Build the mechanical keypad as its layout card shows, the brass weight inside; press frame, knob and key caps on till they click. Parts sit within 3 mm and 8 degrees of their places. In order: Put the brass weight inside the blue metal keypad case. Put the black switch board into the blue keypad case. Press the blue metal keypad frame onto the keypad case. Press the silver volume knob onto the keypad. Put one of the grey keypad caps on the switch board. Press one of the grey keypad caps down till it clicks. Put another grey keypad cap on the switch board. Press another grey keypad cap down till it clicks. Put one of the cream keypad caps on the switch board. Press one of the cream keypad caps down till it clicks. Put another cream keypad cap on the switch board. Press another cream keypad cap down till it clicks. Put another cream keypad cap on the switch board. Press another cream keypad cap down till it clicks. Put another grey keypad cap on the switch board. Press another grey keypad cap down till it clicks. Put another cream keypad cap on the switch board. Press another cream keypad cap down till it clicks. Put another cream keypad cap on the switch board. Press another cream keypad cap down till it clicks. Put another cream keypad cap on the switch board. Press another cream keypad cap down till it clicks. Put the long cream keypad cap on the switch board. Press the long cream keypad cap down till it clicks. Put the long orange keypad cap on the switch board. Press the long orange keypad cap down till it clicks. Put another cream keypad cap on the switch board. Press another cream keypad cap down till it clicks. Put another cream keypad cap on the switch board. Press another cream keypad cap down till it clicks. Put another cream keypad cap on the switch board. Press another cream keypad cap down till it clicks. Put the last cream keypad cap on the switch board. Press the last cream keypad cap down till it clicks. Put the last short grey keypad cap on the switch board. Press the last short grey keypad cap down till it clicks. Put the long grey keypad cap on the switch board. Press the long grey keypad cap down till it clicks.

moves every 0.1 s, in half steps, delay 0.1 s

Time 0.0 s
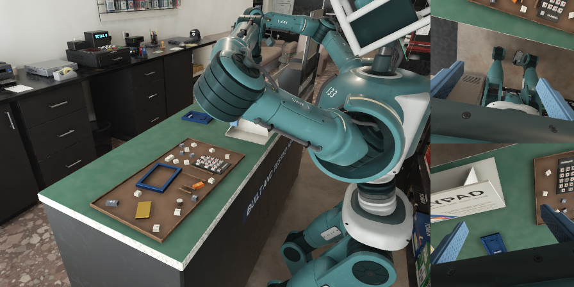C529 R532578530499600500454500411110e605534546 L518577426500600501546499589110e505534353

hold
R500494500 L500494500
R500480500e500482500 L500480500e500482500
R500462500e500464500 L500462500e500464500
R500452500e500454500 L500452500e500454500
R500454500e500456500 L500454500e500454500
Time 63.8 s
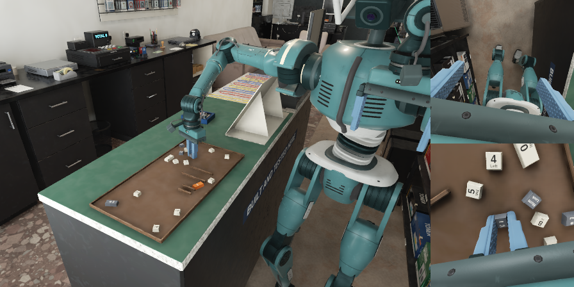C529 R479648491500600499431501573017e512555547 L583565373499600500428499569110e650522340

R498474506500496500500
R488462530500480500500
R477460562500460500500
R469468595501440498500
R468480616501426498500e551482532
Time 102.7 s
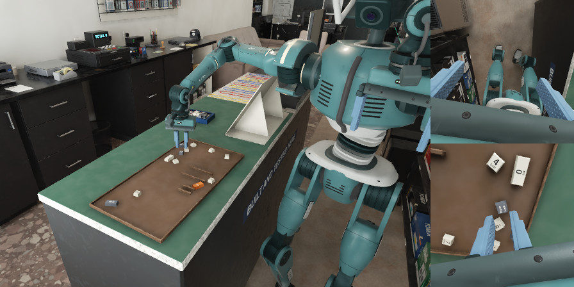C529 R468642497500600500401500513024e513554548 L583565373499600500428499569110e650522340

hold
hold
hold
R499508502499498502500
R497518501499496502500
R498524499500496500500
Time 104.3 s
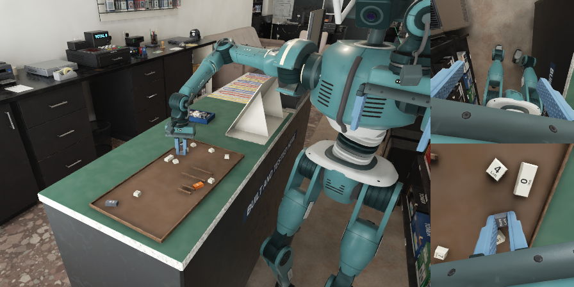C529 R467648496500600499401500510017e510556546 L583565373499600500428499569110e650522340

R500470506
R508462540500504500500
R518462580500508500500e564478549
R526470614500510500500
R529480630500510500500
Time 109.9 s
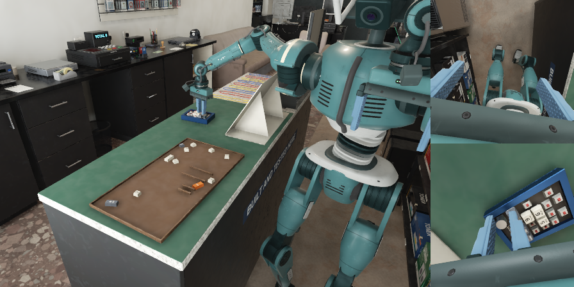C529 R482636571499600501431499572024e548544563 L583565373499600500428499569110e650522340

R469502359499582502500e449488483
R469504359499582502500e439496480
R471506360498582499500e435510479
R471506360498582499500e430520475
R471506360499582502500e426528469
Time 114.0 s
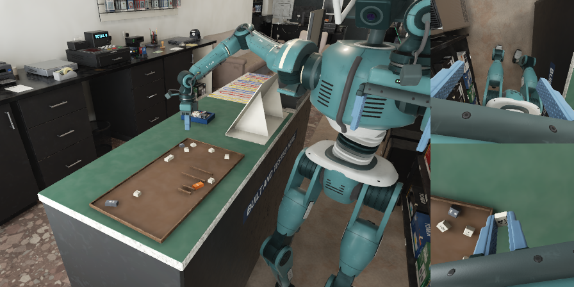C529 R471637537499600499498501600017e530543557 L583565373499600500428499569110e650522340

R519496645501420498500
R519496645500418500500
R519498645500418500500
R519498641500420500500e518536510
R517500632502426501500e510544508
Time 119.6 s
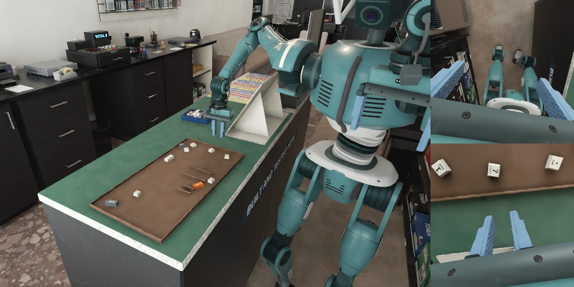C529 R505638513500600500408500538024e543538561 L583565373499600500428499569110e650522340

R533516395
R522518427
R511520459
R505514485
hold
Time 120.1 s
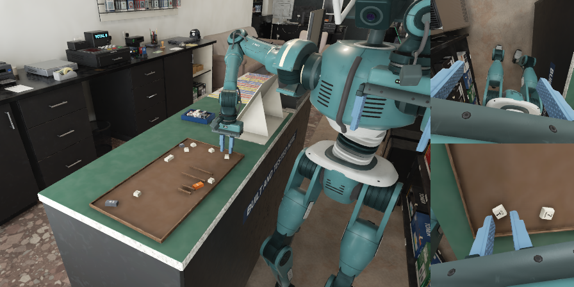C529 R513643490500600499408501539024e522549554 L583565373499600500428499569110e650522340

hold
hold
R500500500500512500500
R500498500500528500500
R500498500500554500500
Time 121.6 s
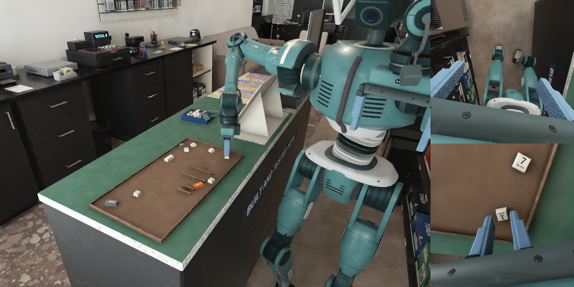C529 R513643490500600499511501599024e524551556 L583565373499600500428499569110e650522340

hold
R500510500
R500520500500500500500e491512495
R500524500
R498520499
R500514500
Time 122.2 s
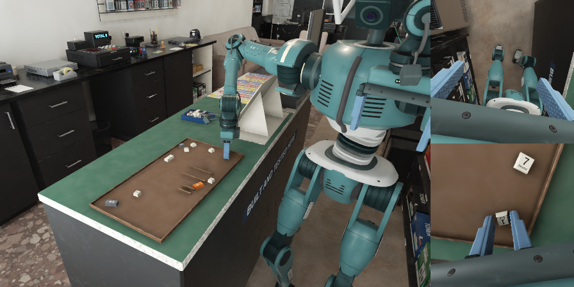C529 R513647490500600499511501599024e523553555 L583565373499600500428499569110e650522340

R500508500
hold
R500502500500500500484
hold
hold
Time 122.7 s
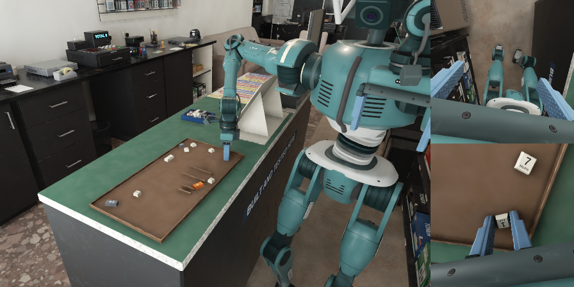C529 R513648490500600499511501599019e521553554 L583565373499600500428499569110e650522340

hold
R500498500
R500486500
R493472502
R460466508500502500500
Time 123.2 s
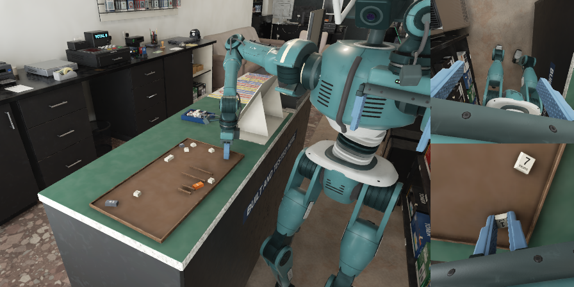C529 R513646490500600499511501599017e522553554 L583565373499600500428499569110e650522340

R419468515500504500500
R387476528500506500500
R373484540500506500500e496510499
R374488557500506500500
R380488570500506500500
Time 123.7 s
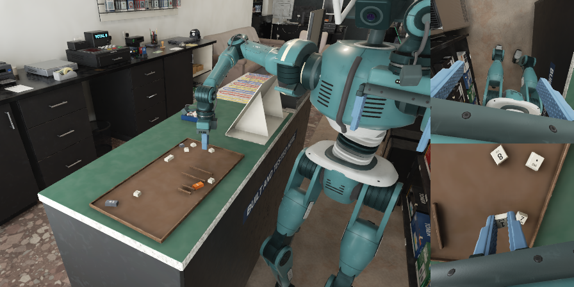C529 R488640497500600499515501599017e524553556 L583565373499600500428499569110e650522340

R393490587500508500500
R405492601502510501500e503504503
R421492617501510503500e507508504
R434494623501510503500
R448494630502510501500
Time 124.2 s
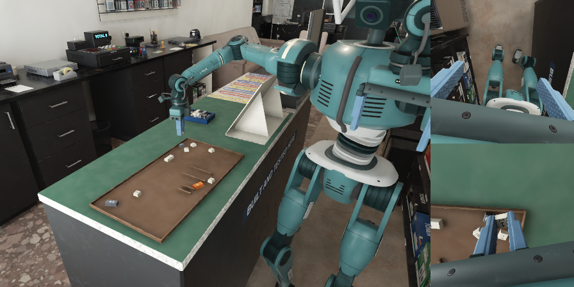C529 R462637523500600499523501597017e524554556 L583565373499600500428499569110e650522340

R460494634502510501500
R475496639502510501500e507506504
R490498640500510500500e507510504
R509498640500508500500e515508507
R528498638502508501500e522506511
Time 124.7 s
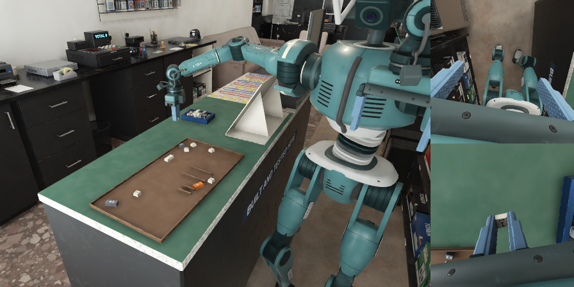C529 R455636558500600499531501595017e525555556 L583565373499600500428499569110e650522340

R549500632502508501500
R562500624502506501500
R569502609502506501500
R567504590
R551508561500504500500e527510513
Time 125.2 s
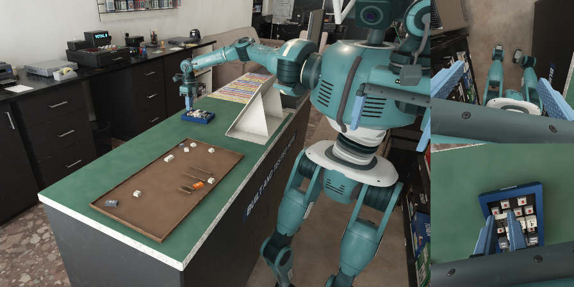C529 R469637590500600500537500593017e532556560 L583565373499600500428499569110e650522340

R530510535e518516504
R512506515e508512503
Re500500500
hold
hold
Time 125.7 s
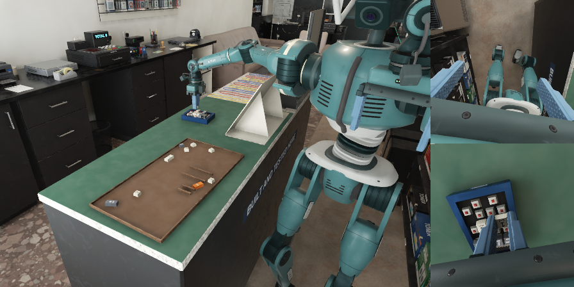C529 R474638597500600500538500592017e536558562 L583565373499600500428499569110e650522340

R495508503
R489514503
R489520503
R496520501
R500514500
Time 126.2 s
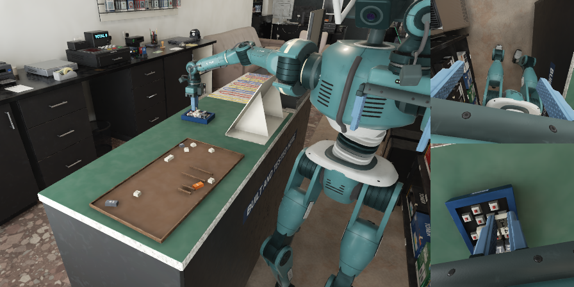C529 R473642598500600500538500592017e533561560 L583565373499600500428499569110e650522340

R500506500500500500510
R500502500500500500505
R498500499
R500490500
R500480500
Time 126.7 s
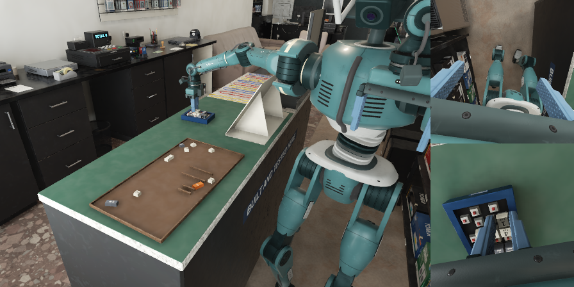C529 R473642598500600500538500592022e533561560 L583565373499600500428499569110e650522340

R502482501
hold
hold
R500500500500500500485
hold
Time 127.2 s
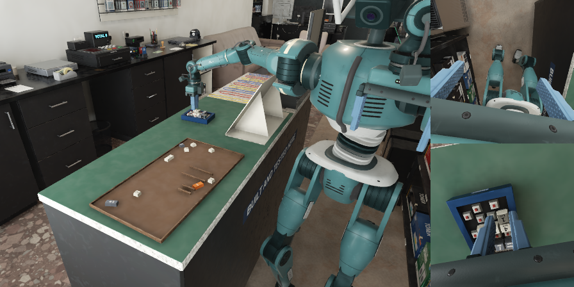C529 R473639598500600501538500592017e534559561 L583565373499600500428499569110e650522340

hold
hold
R500502500
R500508500
R500514500
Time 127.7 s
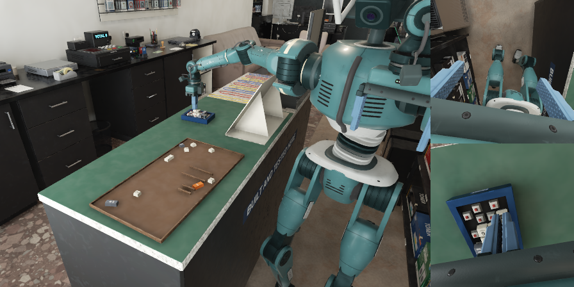C529 R473639598500600501538499592004e534559561 L583565373499600500428499569110e650522340

R500518500
R499520502
R497520501
hold
hold
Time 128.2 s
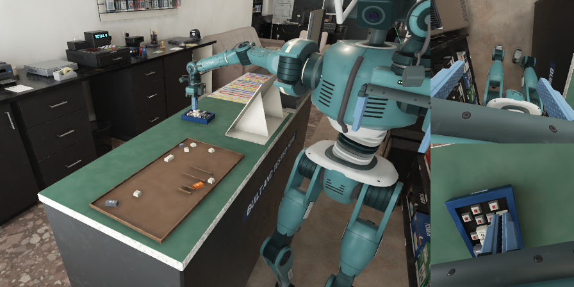C529 R473640598499600501538499592004e533561560 L584565373499600500428499569110e650522340

hold
R499506502
R499492496500500500500
R504480468500502500500
R511470434e551462517
R518476401500504500500
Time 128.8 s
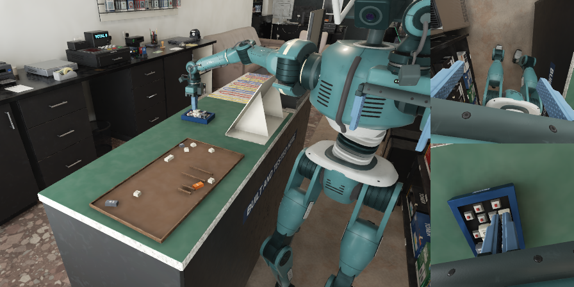C529 R473639595500600500539500592004e535558561 L583565374500600500428500569110e650522340

R521490379500506500520
R521498368500506500500
R521500366500506500500e523468501
R522502364498506499500e511478499
R524502365498506499500e497484497
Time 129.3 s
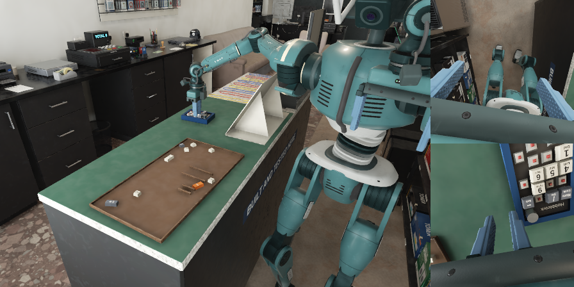C529 R479636565499600501543499590024e546547564 L583565373499600500428500569110e650522340

R523504367500506500500e487488496
R521504366500506500500
R522504364498506499500
R521504366498506499500e450508486
R521504366498506499500e442520483
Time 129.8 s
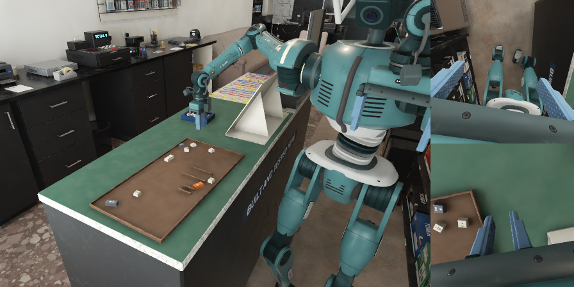C529 R485636529500600500547500588024e541544562 L583565373499600500428499569110e650522340

R521504366498506499500e432524477
R521506366500506500500e420528469
R521506366500508500500e411534458
R522506364e404542445
R522508364498506499500e405544431
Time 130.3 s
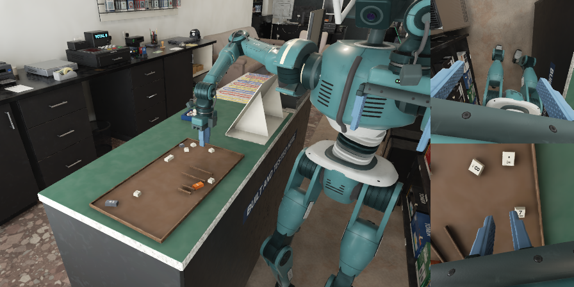C529 R491638494500600500552500585024e522550554 L583565373499600500428499569110e650522340

R523508367497506501500
R522510368498508499500
R521512379500506500500
R517514396500506500500
R513518430
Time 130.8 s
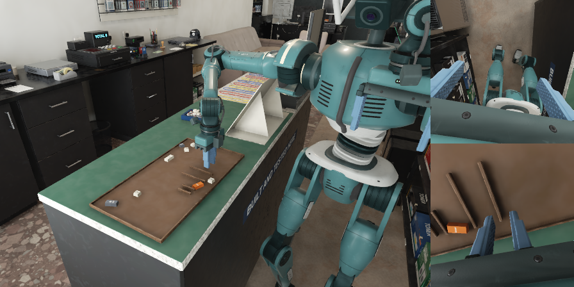C529 R497640460500600500556500583024e498562532 L583565373499600500428499569110e650522340

R507518460
R503512486
R499504496
hold
hold
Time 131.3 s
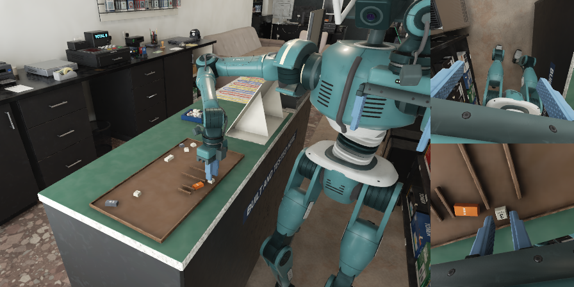C529 R499643449500600500558500582024e493566522 L583565373499600500428499569110e650522340

R497508501500498500500
R495518503500496500500
R495526503
R499524502
R500516500
hold
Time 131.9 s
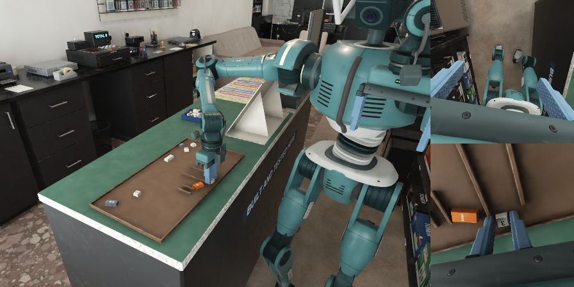C529 R498648450500600500556500583024e493568521 L583565373499600500428499569110e650522340

hold
hold
R500502500500500500485
hold
hold
hold
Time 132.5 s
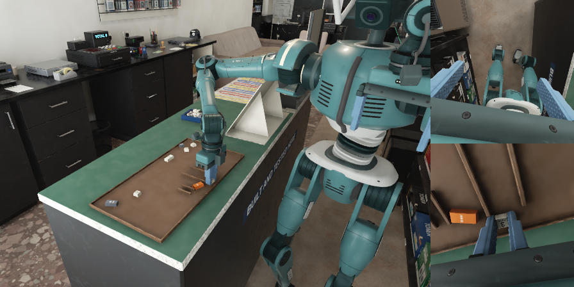C529 R498648450500600499556501583017e493568521 L583565373499600500428499569110e650522340

R500494500
R500480500
R495466522
R489462558500498500500
R483468596500496500500
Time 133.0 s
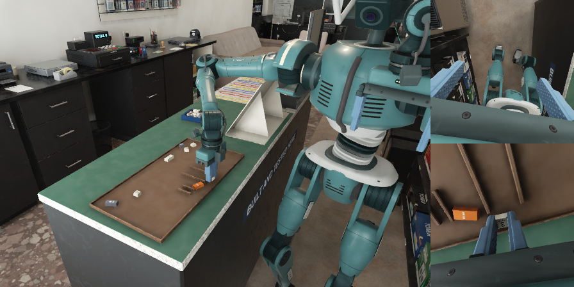C529 R498644451500600499556500583017e494566523 L583565373499600500428499569110e650522340

R479478621500494500500
R475486633500494500500
R474490637500494500500e594454590
R476492637503494499500e598460579
R476492637503494499500
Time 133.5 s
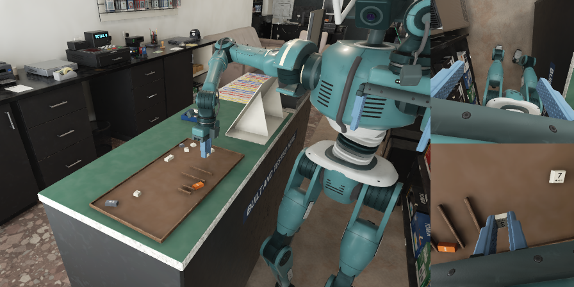C529 R492639481500600499552501585017e513554548 L583565373499600500428499569110e650522340

R476494637502494501500
R474494637500494500500
R474494635500494500500e573478528
R474496637500494500500e559486519
R474496635500494500500e546490513
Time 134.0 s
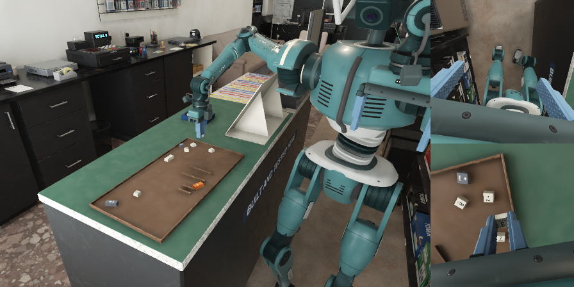C529 R485637517500600499548501588017e535545560 L583565373499600500428499569110e650522340

R476496637502492501500e535496509
R474496635502492501500e525508508
R474498635500494500500e513514506
R474498635500494500500e503518503
R474498637502494501500e489524501
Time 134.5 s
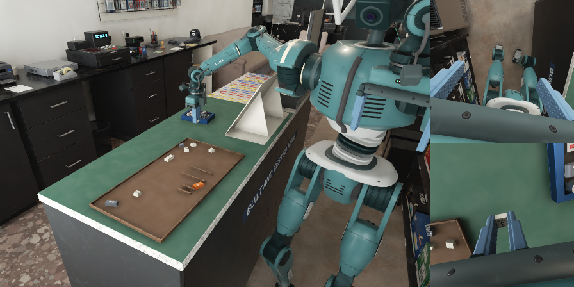C529 R477636557500600499543501590017e544547563 L583565373499600500428499569110e650522340

R476500629502494501500e475530498
R476502616502494501500e468530494
R482506591e469528492
R487510557502496501500
R492508529
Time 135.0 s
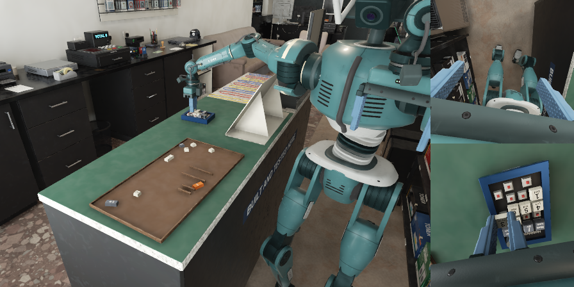C529 R472637585500600500539500592017e538553562 L583565373499600500428499569110e650522340

R496504511
hold
hold
hold
R495508503
R491514503
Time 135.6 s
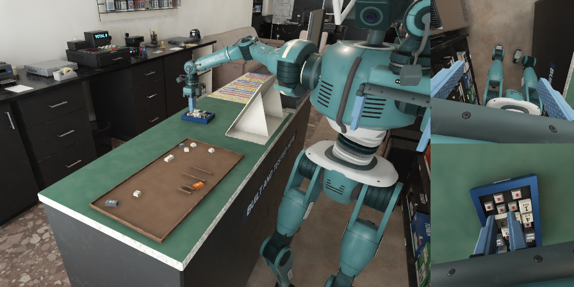C529 R471638588499600501538500592017e536555561 L583565373499600500428499569110e650522340

R491520501
R496520501
R500514500
R500506500500500500510
R500502500500500500505
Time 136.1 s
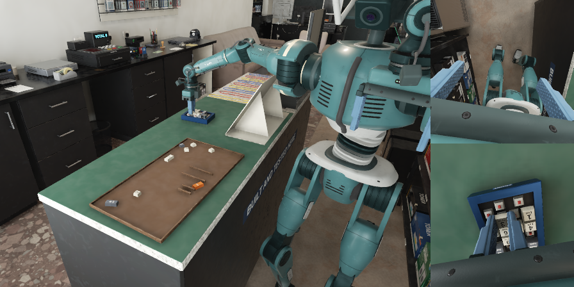C529 R470642589499600501538500592017e533557560 L583565373499600500428499569110e650522340

hold
hold
R500500500
R500490500
R500478500
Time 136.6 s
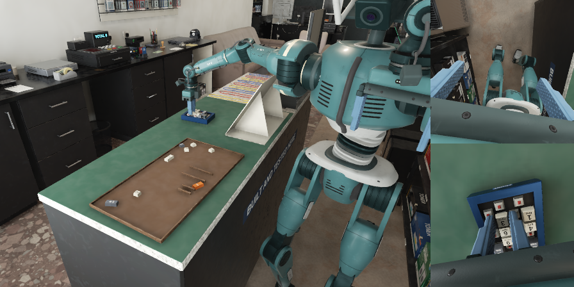C529 R470642589499600501538500592022e533557560 L583565373499600500428499569110e650522340

R500482500
R500492500
hold
hold
R500500500500500500485
hold
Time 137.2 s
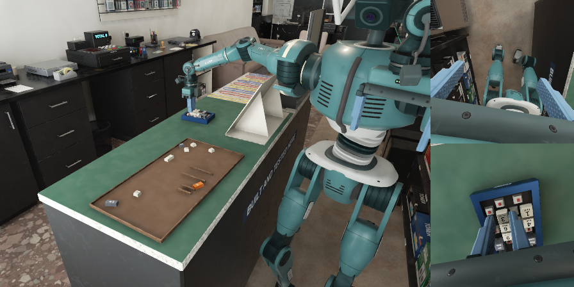C529 R470639589500600501538500592022e534556561 L583565373499600500428499569110e650522340

hold
hold
hold
hold
R500502500
R500508500
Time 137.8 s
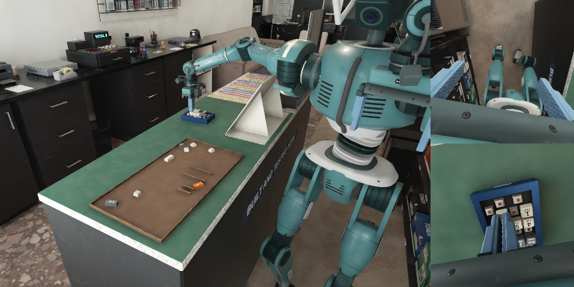C529 R470639589500600501538500592004e534556561 L583565373499600500428499569110e650522340

R500514500
R500518500
R500520500
hold
hold
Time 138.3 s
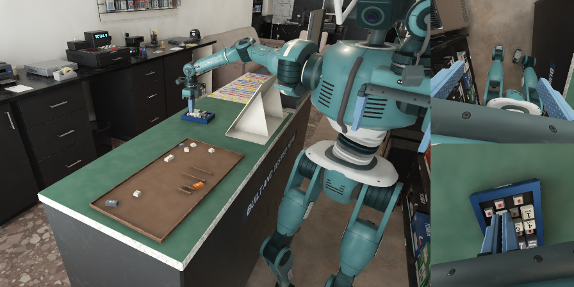C529 R470641589499600501538500592004e533557560 L584565373499600500428499569110e650522340

hold
R500506500
R499492496
R497478470
R494468437500502500539e521474507
R488476403500506500500e513476504
